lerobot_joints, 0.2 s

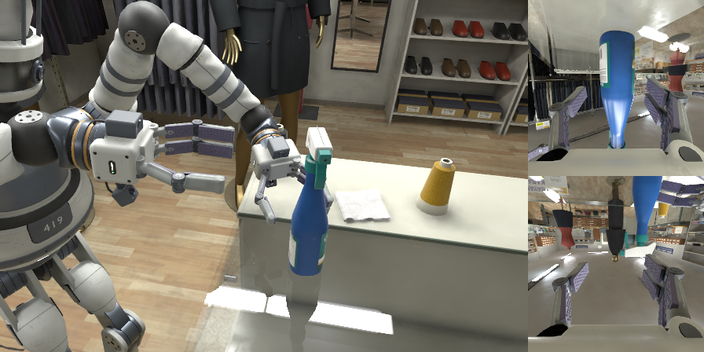R joints 142 29 89 115 -140 -57 84, 507 43 254, 86 49 -11, -50 87 0, 87. L joints 167 -4 -25 111 113 -68 -136, 555 190 95, 75 -58 -31, 61 79 1, 93. Torso joints 391. Camera 766 -275 507, -43 71 -56, 85 53 2
{"right_j1.pos": 141.8, "right_j2.pos": 29.1, "right_j3.pos": 89.3, "right_j4.pos": 115.1, "right_j5.pos": -140.5, "right_j6.pos": -56.8, "right_j7.pos": 84.0, "right_grip.pos": 73, "left_j1.pos": 167.2, "left_j2.pos": -4.4, "left_j3.pos": -24.8, "left_j4.pos": 111.4, "left_j5.pos": 113.0, "left_j6.pos": -67.7, "left_j7.pos": -135.7, "left_grip.pos": 77, "t1.pos": 390.6}

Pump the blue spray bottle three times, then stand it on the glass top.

{"right_j1.pos": 141.7, "right_j2.pos": 29.1, "right_j3.pos": 89.2, "right_j4.pos": 115.1, "right_j5.pos": -140.6, "right_j6.pos": -56.8, "right_j7.pos": 84.1, "right_grip.pos": 73, "left_j1.pos": 170.0, "left_j2.pos": -6.7, "left_j3.pos": -33.5, "left_j4.pos": 116.3, "left_j5.pos": 109.2, "left_j6.pos": -76.1, "left_j7.pos": -133.6, "left_grip.pos": 77, "t1.pos": 390.9}
